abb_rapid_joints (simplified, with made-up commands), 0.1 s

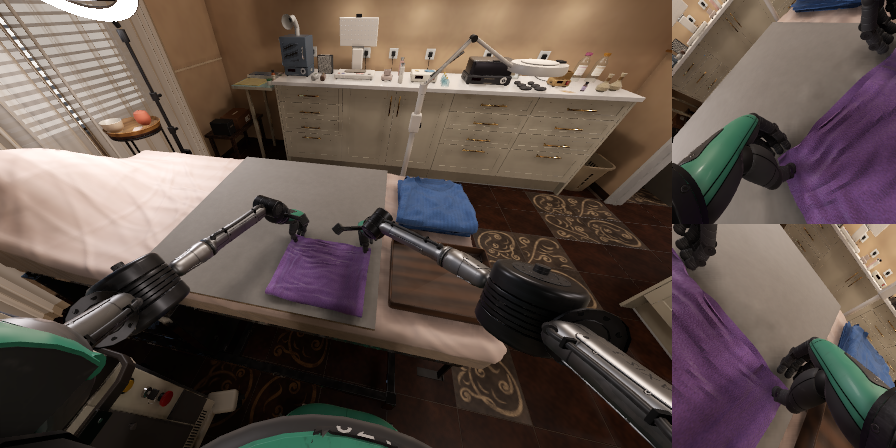R joints 62 2 -84 43 39 -46 43, 612 9 805, -4 -7 -100, 97 22 -5, 21, tips 15 29 124, 21 64 125, 4 65 125, -13 65 122, -28 66 110. L joints 46 29 -46 55 48 -47 1, 619 248 806, -7 2 -100, -97 24 7, 21, tips 15 -29 124, 21 -65 125, 4 -65 125, -12 -65 122, -27 -68 109. Torso joints 342. Base. Head 10 42. Camera 99 15 1403, 70 13 -70, 17 -98 -1
T_ROB_R: MoveAbsJ [62.4,2.3,-84.1,42.7,39.3,-45.6,43.2], v10, fine, tool0;
T_ROB_R: g_MoveTo 20.5;
T_ROB_R: Set_thumb [15.3,29.2,124.1];
T_ROB_R: Set_index [21.2,64.4,125.1];
T_ROB_R: Set_middle [3.9,65.0,125.1];
T_ROB_R: Set_ring [-12.6,65.1,121.6];
T_ROB_R: Set_little [-27.8,66.4,109.6];
T_ROB_L: MoveAbsJ [45.9,28.6,-46.4,55.0,48.4,-46.9,0.5], v10, fine, tool0;
T_ROB_L: g_MoveTo 21.3;
T_ROB_L: Set_thumb [14.6,-28.7,124.2];
T_ROB_L: Set_index [21.0,-64.9,124.9];
T_ROB_L: Set_middle [4.0,-65.0,124.8];
T_ROB_L: Set_ring [-12.4,-65.5,121.8];
T_ROB_L: Set_little [-27.3,-67.7,109.0];
Set_torso [342.2];
Set_base [0.0,0.0,0.0];
Set_head [10.0,42.0];

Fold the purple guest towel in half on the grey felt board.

T_ROB_R: MoveAbsJ [62.5,6.6,-84.3,50.2,38.3,-45.7,43.4], v300, fine, tool0;
T_ROB_R: g_MoveTo 27.5;
T_ROB_R: Set_thumb [15.2,24.6,124.1];
T_ROB_R: Set_index [21.2,67.4,125.1];
T_ROB_R: Set_middle [3.9,67.0,125.0];
T_ROB_R: Set_ring [-12.6,68.1,121.6];
T_ROB_R: Set_little [-27.8,69.4,109.6];
T_ROB_L: MoveAbsJ [44.7,30.9,-45.5,58.5,51.0,-46.0,-3.1], v150, fine, tool0;
T_ROB_L: g_MoveTo 27.2;
T_ROB_L: Set_thumb [14.7,-24.9,124.2];
T_ROB_L: Set_index [21.0,-67.7,125.4];
T_ROB_L: Set_middle [4.0,-67.8,124.8];
T_ROB_L: Set_ring [-12.4,-68.3,121.8];
T_ROB_L: Set_little [-27.3,-70.5,109.0];
Set_base [0.1,0.0,0.0];
